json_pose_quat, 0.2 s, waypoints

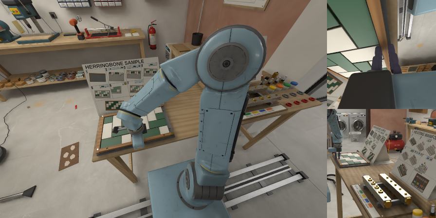R 299 214 35, 0 -1 -100, -100 0 0, 14. Base. Head -15 47. Camera 17 165 533, 66 -17 -73, -25 -97 0
{"arm": {"position": [0.299, 0.214, 0.035], "rotation": [0.004, 0.708, -0.707, 0.001], "gripper": 0.014}, "base": [0.000, 0.000, 0.000], "head": [-0.254, 0.824]}

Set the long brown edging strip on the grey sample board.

{"arm": {"position": [0.299, 0.214, 0.034], "rotation": [0.003, 0.708, -0.706, 0.001], "gripper": 0.004}}
